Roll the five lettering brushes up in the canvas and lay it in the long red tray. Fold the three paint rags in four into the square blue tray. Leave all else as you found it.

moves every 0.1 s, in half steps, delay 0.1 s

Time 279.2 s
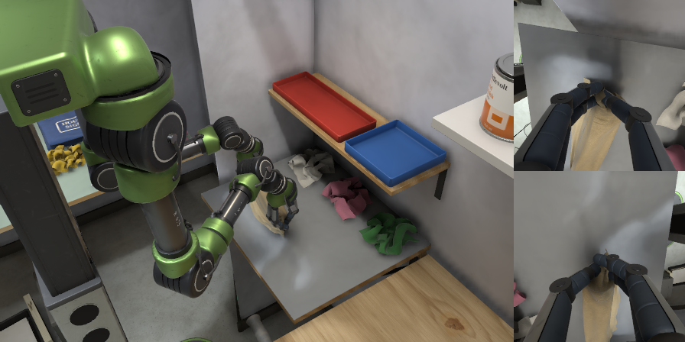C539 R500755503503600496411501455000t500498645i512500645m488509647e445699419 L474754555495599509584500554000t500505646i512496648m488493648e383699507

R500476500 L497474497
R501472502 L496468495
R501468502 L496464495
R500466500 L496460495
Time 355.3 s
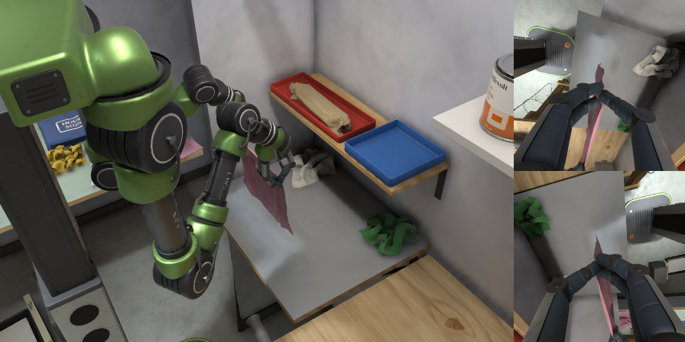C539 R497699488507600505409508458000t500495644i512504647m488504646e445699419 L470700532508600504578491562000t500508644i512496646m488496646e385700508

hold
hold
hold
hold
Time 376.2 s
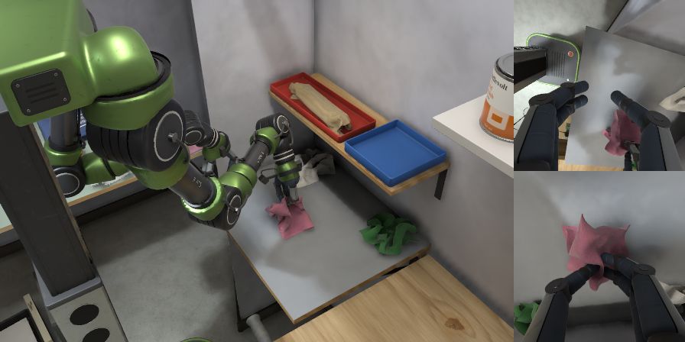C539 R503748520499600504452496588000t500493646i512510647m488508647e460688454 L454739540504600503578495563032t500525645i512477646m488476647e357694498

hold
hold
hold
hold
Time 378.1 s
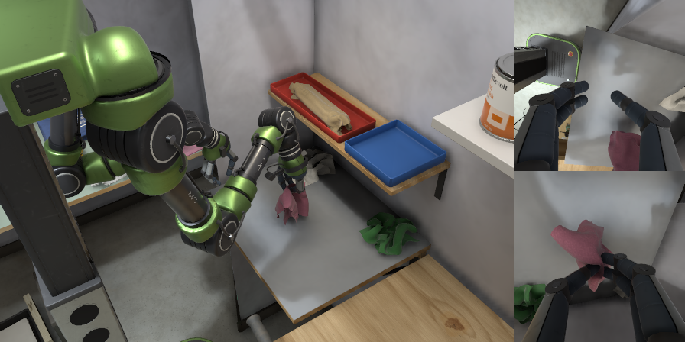C539 R506731516494596527440475576000t500493646i512510647m488508647e458694441 L454739540504600503578495563032t500525645i512477646m488476647e357694498

R500482494504498501500
hold
R499496498
hold
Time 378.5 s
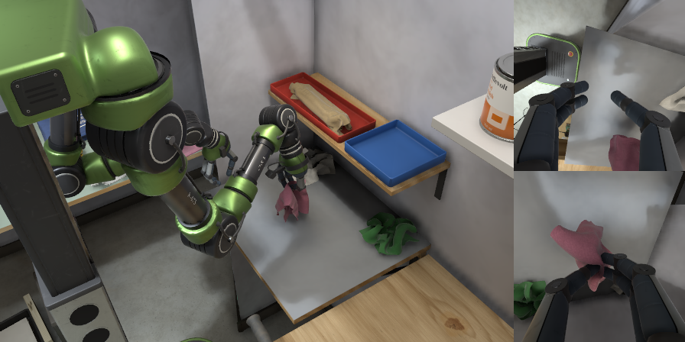C539 R506729516493596528439474575000t500493646i512510647m488508647e458694441 L454739540504600503578495563032t500525645i512477646m488476647e357694498

hold
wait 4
R501486491499492496500
R502472482499486492500
R505454473499476485500
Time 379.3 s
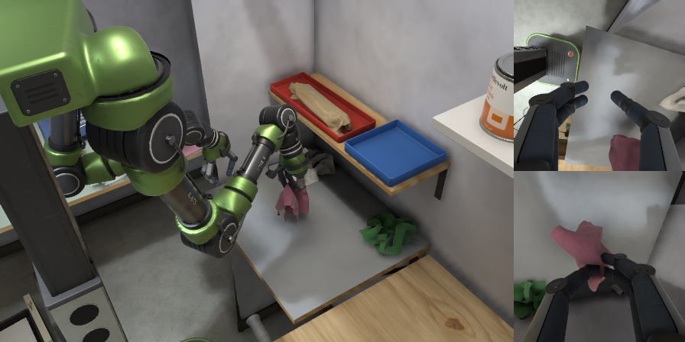C539 R506729516494596528438474574000t500493646i512510647m488508647e458694440 L454739540504600503578495563032t500525645i512477646m488476647e357694498

R506444464500470483500
R507436459500466481500
R509434459500466481500
R509432459501466478500
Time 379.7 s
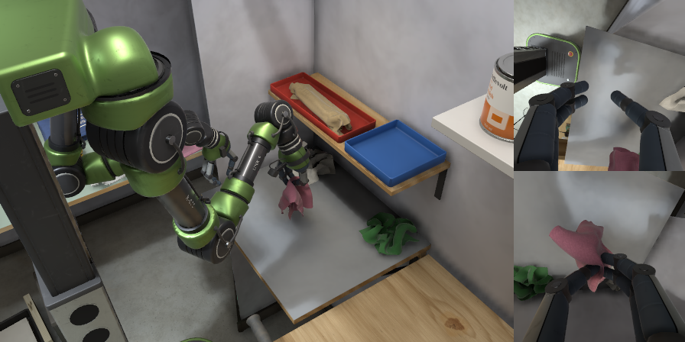C539 R507720510498596527424481563000t500493646i512510647m488508647e456696436 L454739540504600503578495563032t500525645i512477646m488476647e357694498

R509434459499466479500
R509430459499464479500
R511430458497464480500
R513424459497464478500
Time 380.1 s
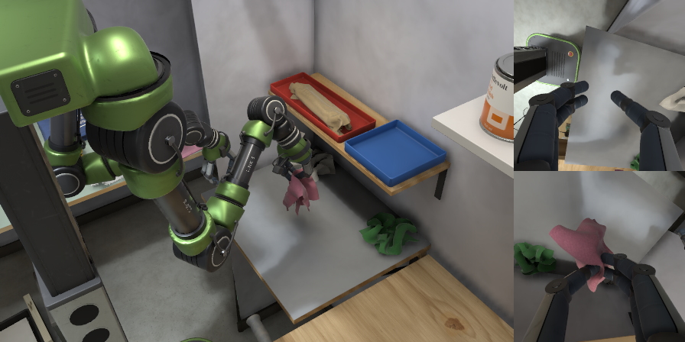C539 R509709504503596527412490547000t500493646i512510647m488508647e454697432 L454739540504600503578495563032t500525645i512477646m488476647e357694498

R515422459497466478500
R518418460495466479500
R520416461493468479500
R523414462493468479500
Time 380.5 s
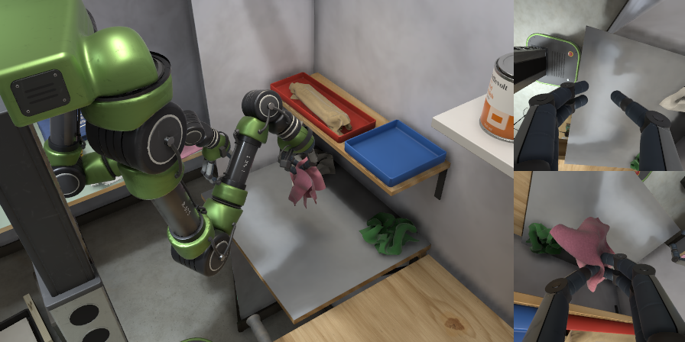C539 R512696498510596526404502529000t500493646i512510647m488508647e454697431 L454739540504600503578495563032t500525645i512477646m488476647e357694498

R524414464491470480500
R524412464490470478500
R524412464490470478500
R524412464490470478500
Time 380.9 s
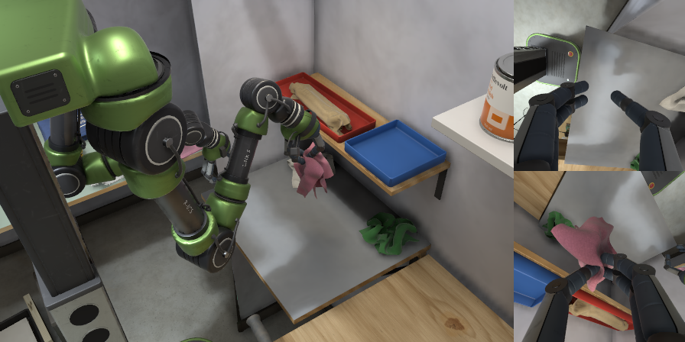C539 R516683492516596524402514511000t500493646i512510647m488508646e458696435 L454739540504600503578495563032t500525645i512477646m488476647e357694498

R526412465491470480500m500483492
R534416469491470480500
R544420474491470480500
R556428485490472482500
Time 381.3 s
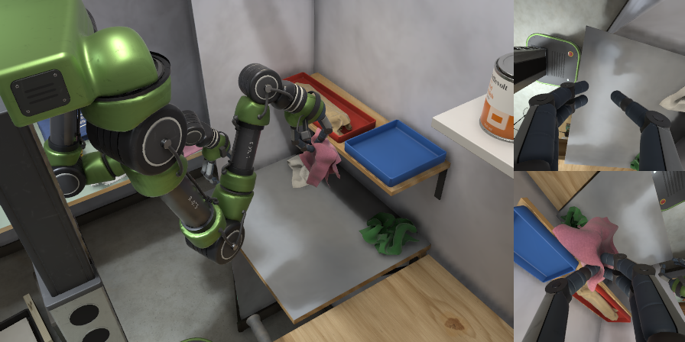C539 R521669487523595522403525494000t500493646i512510647m488508646e464693439 L454739540504600503578495563032t500525645i512477646m488476647e357694498

R568436493490476484500
R576446505491480486500
R582456511493482487500
R584464517494484489500
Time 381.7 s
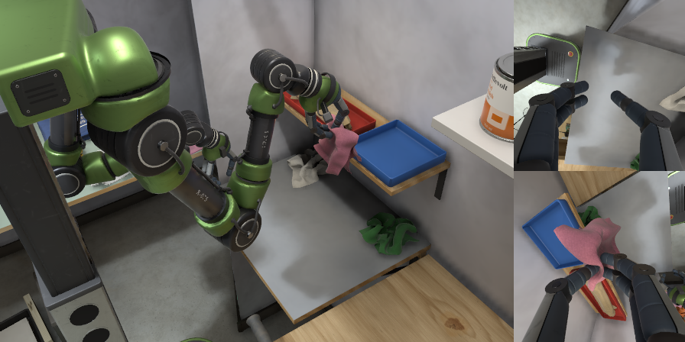C539 R533659487528594520408532479000t500493646i512510647m488508646e474688444 L454739540504600503578495563032t500525645i512477646m488476647e357694498

R587468518495486491500
R587472525495488491500
R588478527495488493500
R586486534495490493500
